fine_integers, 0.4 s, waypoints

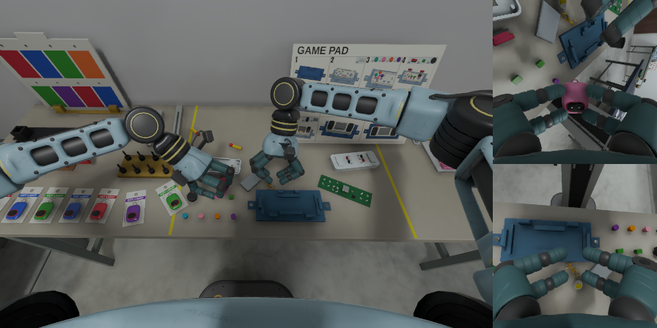R 386 -69 843, -54 11 -84, 0 99 13, 17, tips 19 -16 109, 19 16 109, -19 17 109, -19 -17 109. L 341 49 877, -30 -64 -71, -30 -64 71, 22, tips 18 19 107, 19 -19 107, -19 -17 106, -19 17 106. Base. Head 0 56. Camera 125 0 1322, 56 0 -83, 0 -100 0
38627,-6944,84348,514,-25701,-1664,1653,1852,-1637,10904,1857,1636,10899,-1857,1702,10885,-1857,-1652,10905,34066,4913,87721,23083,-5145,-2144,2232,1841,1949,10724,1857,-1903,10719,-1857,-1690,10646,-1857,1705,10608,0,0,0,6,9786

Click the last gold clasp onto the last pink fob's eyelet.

38053,-5857,80754,908,-24637,-2838,1661,1853,-1679,10939,1857,1693,10890,-1857,1693,10894,-1857,-1693,10920,34070,4918,87720,23089,-5146,-2145,740,1844,856,9940,1857,-249,9445,-1857,-224,9464,-1857,286,9523,-2,2,1,-10,9774
